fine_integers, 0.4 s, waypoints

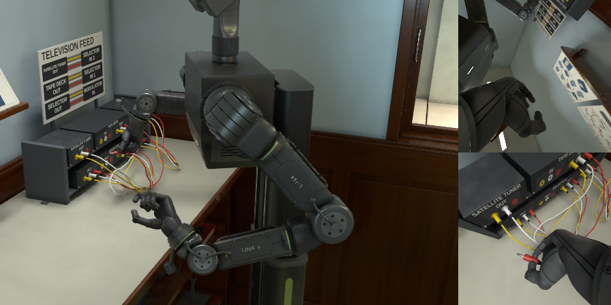R 293 -467 169, 48 54 -69, 0 -79 -61, 2, tips 15 28 90, 15 46 92, 5 38 54, -8 36 49, -19 35 44. L 286 155 291, 91 3 41, 17 89 -43, 11, tips 14 -23 91, 14 -56 92, 6 -37 63, -8 -34 56, -18 -33 50. Base. Camera 345 1395 892, -20 -91 -36, -98 21 3
29268,-46714,16948,-24160,2155,-6184,169,1496,2772,9024,1545,4646,9194,509,3757,5441,-819,3582,4865,-1855,3480,4429,28565,15516,29127,-3004,11199,-4122,1063,1431,-2308,9073,1432,-5569,9207,555,-3692,6256,-833,-3387,5566,-1798,-3302,5024,0,0,0

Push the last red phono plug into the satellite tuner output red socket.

33269,-54241,18000,-21210,7759,-7446,0,1563,3189,8871,1600,4162,8958,506,3761,5486,-821,3589,4850,-1824,3413,4485,28570,15488,29133,-3007,11184,-4122,1058,1442,-2247,9066,1431,-5548,9198,555,-3695,6267,-850,-3409,5488,-1736,-3309,4965,15,-11,3
